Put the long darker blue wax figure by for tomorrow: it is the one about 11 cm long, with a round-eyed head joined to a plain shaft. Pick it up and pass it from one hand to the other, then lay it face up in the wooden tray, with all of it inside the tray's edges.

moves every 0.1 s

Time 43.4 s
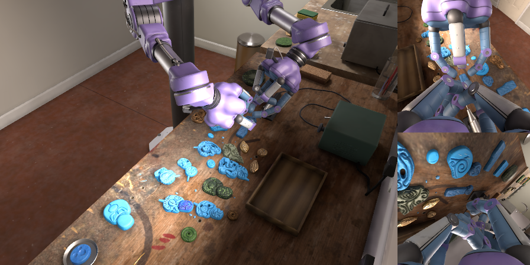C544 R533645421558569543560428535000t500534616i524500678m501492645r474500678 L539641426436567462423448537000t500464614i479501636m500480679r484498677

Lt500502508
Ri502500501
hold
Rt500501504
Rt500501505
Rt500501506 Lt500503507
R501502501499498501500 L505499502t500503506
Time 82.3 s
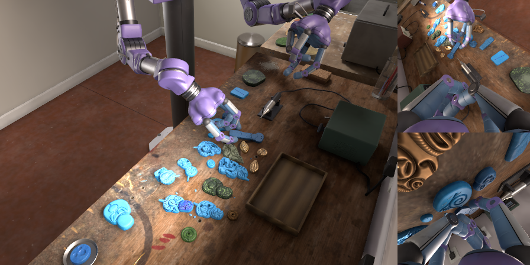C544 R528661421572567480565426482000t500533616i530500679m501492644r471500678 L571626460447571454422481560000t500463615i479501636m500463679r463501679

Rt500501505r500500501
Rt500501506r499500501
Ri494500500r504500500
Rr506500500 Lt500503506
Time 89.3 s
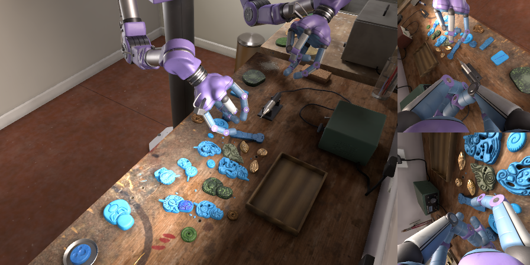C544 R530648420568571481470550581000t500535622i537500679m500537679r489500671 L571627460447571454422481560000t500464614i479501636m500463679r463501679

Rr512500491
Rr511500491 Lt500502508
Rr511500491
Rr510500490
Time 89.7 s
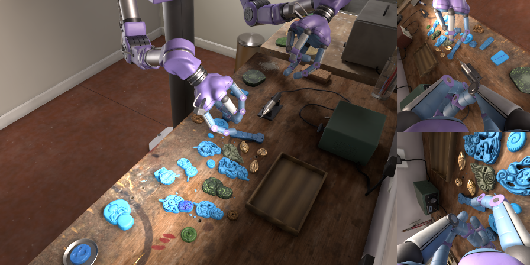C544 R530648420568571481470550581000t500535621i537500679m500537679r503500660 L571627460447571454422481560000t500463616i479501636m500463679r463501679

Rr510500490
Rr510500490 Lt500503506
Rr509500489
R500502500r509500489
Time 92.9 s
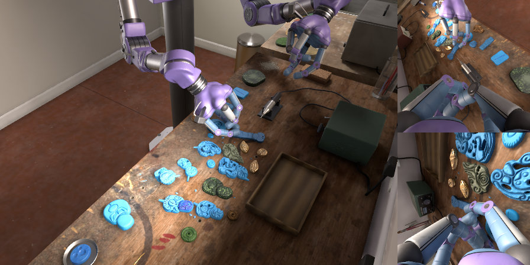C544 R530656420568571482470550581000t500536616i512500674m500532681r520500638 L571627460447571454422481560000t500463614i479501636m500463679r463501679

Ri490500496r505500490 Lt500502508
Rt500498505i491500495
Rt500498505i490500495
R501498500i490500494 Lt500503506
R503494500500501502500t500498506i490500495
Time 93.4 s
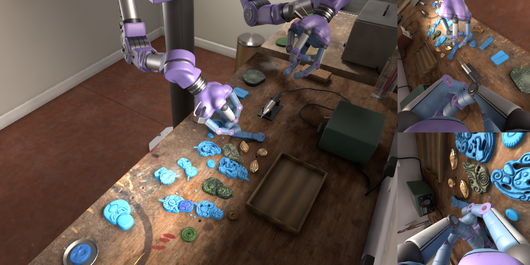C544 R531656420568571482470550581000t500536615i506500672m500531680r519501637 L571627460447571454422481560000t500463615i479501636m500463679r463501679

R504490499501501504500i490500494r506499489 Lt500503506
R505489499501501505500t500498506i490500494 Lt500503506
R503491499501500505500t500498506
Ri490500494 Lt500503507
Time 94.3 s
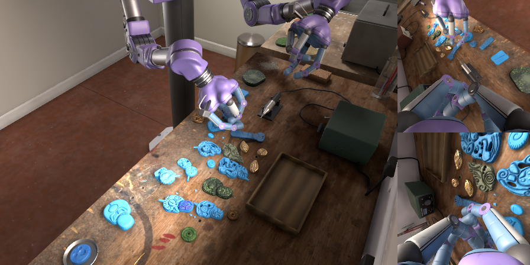C544 R532652420563575483467547582000t500536615i506500673m500532680r519501637 L571626460447571454422481560000t500463614i479501636m500463679r463501679

Rt500498507i506500501m500503499
Ri506500500 Lt500503506
Ri506500500 Lt500503506
Ri507500501 Lt500503507
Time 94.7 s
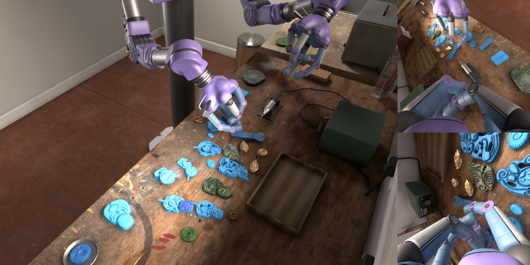C544 R532652420563575483467547582000t500536616i514500674m500535679r520501637 L571627460447571454422481560000t500463614i479501636m500463679r463501679

Ri508500502
Rt500498506i510500503r506499490
Rt500497506i510500503
Ri510500503
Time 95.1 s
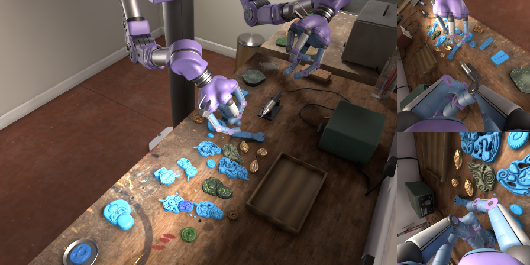C544 R532652420563575483467547582000t500536615i524500676m500535679r520501638 L571627460447571454422481560000t500464615i479501636m500463679r463501679

Rt500498506i510500503
Ri508500502 Lt500502507
Rr505500490 Lt500503506
hold
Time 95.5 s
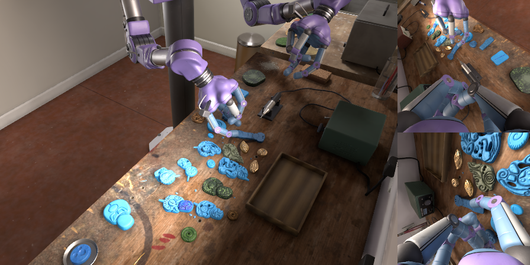C544 R532652420563575483467547582000t500536616i534500679m500535679r520500637 L571627460447571454422481560000t500463614i479501636m500463679r463501679

R501502500t500498505 Lt500503507
R501506500r505500490 Lt500502508
R501509501t500498506
R500509501t500498506
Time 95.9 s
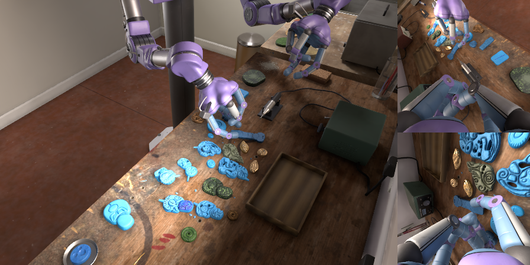C544 R532654420563575483467547582000t500537615i535500679m500535679r520501638 L571627460447571454422481560000t500463615i479501636m500463679r463501679

R500508500
R500507499
R500505500t500498507
R500503500r505499490 Lt500503506
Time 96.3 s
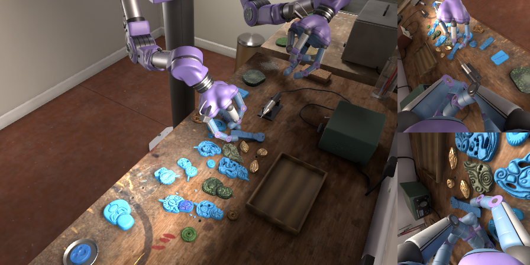C544 R532657420563575483467547582000t500537616i535500679m500535679r520501637 L571627460447571454422481560000t500463615i479501636m500463679r463501679

Rt500498506 Lt500503506
R500501500 Lt500503507
hold
hold
Rt500497506i494500501m500494501 Lt500502507
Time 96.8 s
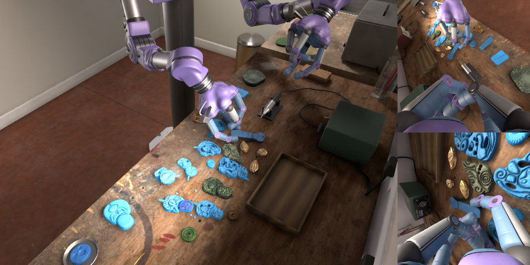C544 R533657420563575483467547582000t500537616i535500679m500534679r520501637 L571627460447571454422481560000t500464615i479501636m500463679r463501679

Rm501494501
Ri493500500m501494501
Ri491500499m502493500 Lt500503507
Rt500498506i490502497m502491498 Lt500503506
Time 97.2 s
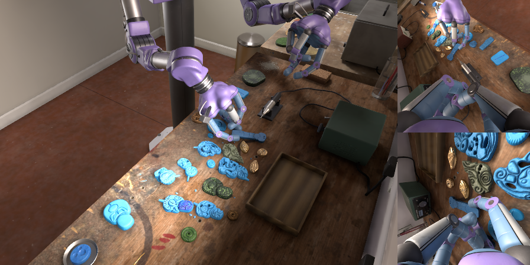C544 R532657420563575483467547582000t500536616i529498681m499530682r520500637 L571626460447571454422481560000t500463614i479501636m500463679r463501679

Ri492503498m503492498
Ri495504499m503494498r505500490 Lt500503507
Ri499504500m503497499
Rt500498506i500504500
Lt500502507
hold
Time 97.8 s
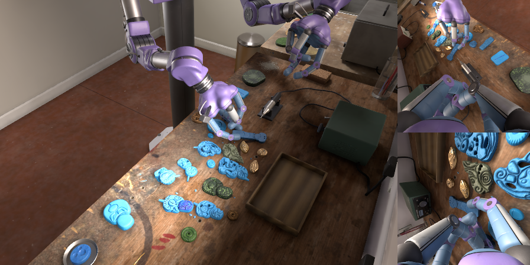C544 R532657420563575483467547582000t500536615i527498680m498527681r520500637 L571626460447571454422481560000t500464615i479501636m500463679r463501679

hold
Rt500498507i494502500m502492499
Ri491502498m502491498 Lt500503506
hold
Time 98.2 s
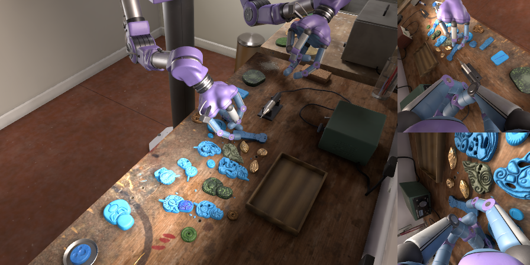C544 R532657420563576483467547582000t500536616i524496681m497525681r520500637 L571626460447571454422481560000t500463614i479501636m500463679r463501679

Ri493504498m503494498 Lt500503507
Ri495505498m504496499
Rt500498506m504497499
Rt500497506
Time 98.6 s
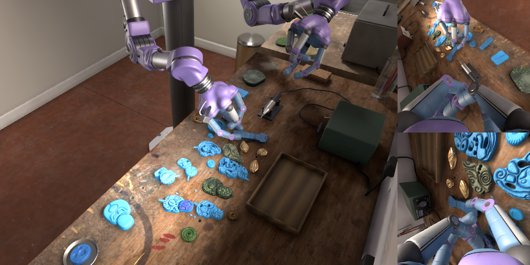C544 R532657420563576483467547582000t500537615i524496681m497524681r520500637 L571626460447571454422481560000t500463615i479501636m500463679r463501679

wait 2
R500500500 Lt500502507
R500499500 Lt500503506
R500498500
R500497500 Lt500503507
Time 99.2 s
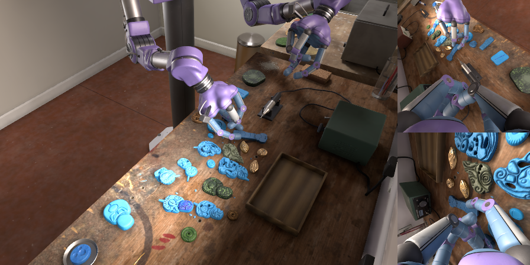C544 R532657420563576483467547582000t500536615i524497681m497525682r520500637 L571627460447571454422481560000t500464614i479501636m500463679r463501679

R500496500
R500495500 Lt500502508
R500494499
R500494499
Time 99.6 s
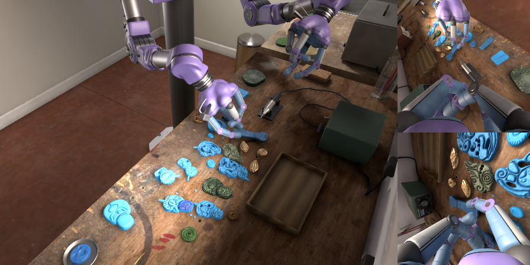C544 R532655420563575483467547582000t500536615i524497681m497525682r520500637 L571627460447571454422481560000t500463616i479501636m500463679r463501679

R500493500
R500494500 Lt500503506
R500496500 Lt500503506
hold
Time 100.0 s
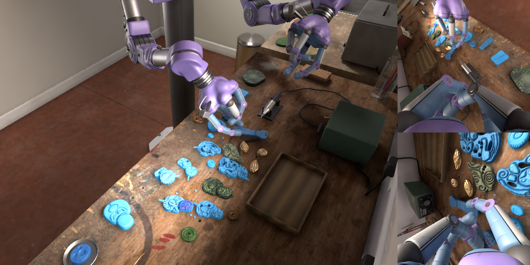C544 R532652420563576482467547582000t500536615i524497681m497525682r520500637 L571627460447571454422481560000t500463614i479501636m500463679r463501679

hold
Lt500502508
hold
R500499500502501499500
R500498500503504499500
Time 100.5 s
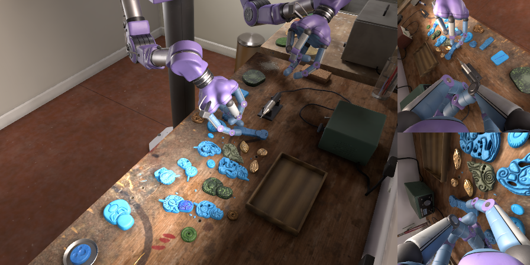C544 R532652420564575483468545583000t500536615i524497681m497525682r520500637 L571627460447571454422481560000t500463615i479501636m500463679r463501679

R500496499505507498500
R501495498507509498500 Lt500503506
R501494497509512497500 Lt500503506
R502494496510514497500
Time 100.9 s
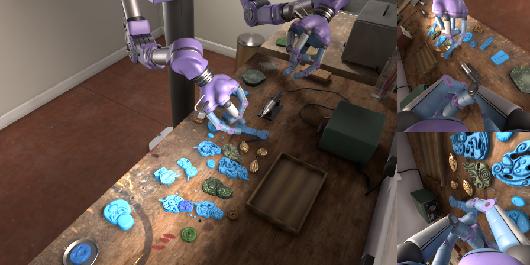C544 R533650419563575482483537591000t500536615i524497681m497525682r520500636 L571627460447571454422481560000t500463614i479501636m500463679r463501679

R503493496511515497500
R504493495511516497500 Lt500502508
R505493494511516497500
R506493494511516496500
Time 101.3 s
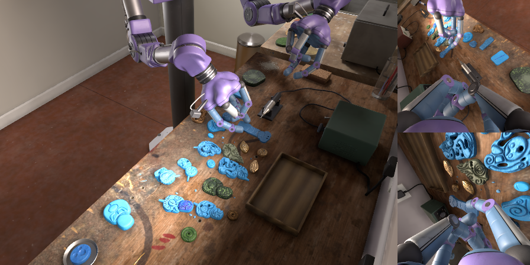C544 R534647417563575480506521598000t500536614i524497681m497525682r520500637 L571626460447571454422481560000t500463616i479501636m500463679r463501679

R506493494511515496500
R507494494510515496500 Lt500503506
R508494493510516496500 Lt500503506
R508495493511516496500 Lt500503506
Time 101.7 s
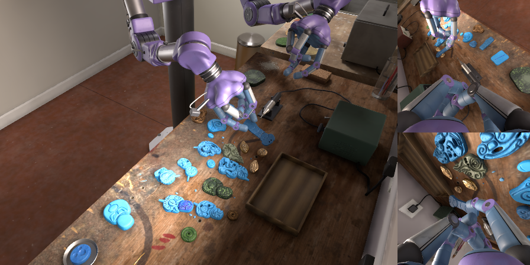C544 R538645414562575477529505596000t500536615i524497681m497525682r520500637 L571627460447571454422481560000t500463614i479501636m500463679r463501679

R508494492510515495500
R508494492510515494500
R509495492510516494500 Lt500502508
R509495491509516493500
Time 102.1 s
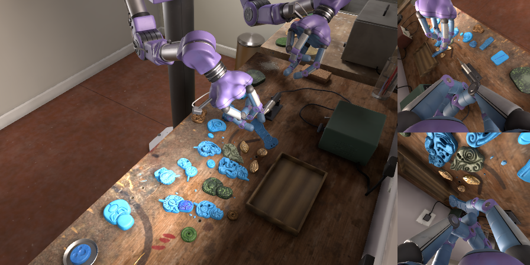C544 R541642410563573475549488586000t500536614i524497681m497525682r520500637 L571627460447571454422481560000t500463616i479501636m500463679r463501679

R510495491509515492500
R509496491510515491500 Lt500503506
R509496491510515491500
R509497491509514491500 Lt500503506
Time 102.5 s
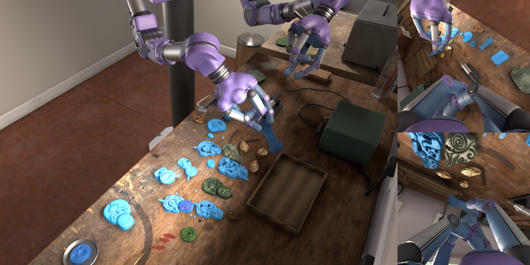C544 R545641406566569471564469571000t500536615i524497681m497525682r520500637 L571626460447571454422481560000t500463615i479501636m500463679r463501679

R509497490509514490500 Lt500503506
R508496490509514489500
R508497490509514489500 Lt500503507
R508498489509514489500
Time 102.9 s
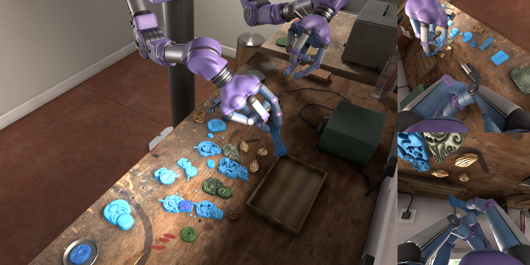C544 R549639402570563467570450551000t500536614i524497681m497525682r520500637 L571626460447571454422481560000t500463615i479501636m500463679r463501679

R507499489509514488500
R506499489509513488500 Lt500502507
R506499489509512487500
R507499488509512487500
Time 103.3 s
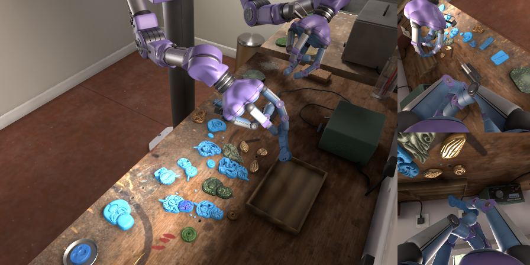C544 R552638397574555462567432530000t500536615i524497681m497525682r520500637 L571627460447571454422481560000t500463615i479501636m500463679r463501679

R506501489510512487500
R506500489510512487500 Lt500503506
R505501489510512487500
R505500488509511486500 Lt500503507
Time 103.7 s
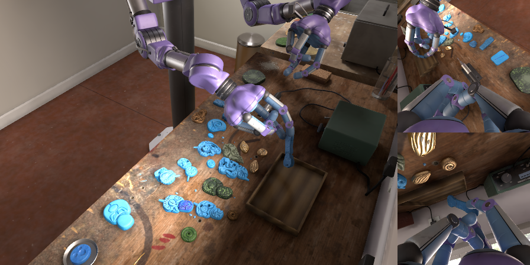C544 R555638392576548456556417508000t500536615i524497681m497525682r520500637 L571627460447571454422481560000t500463614i479501636m500463679r463501679

R504501489509510486500
R504501489510510486500
R504502489510510486500
R504502489510509486500
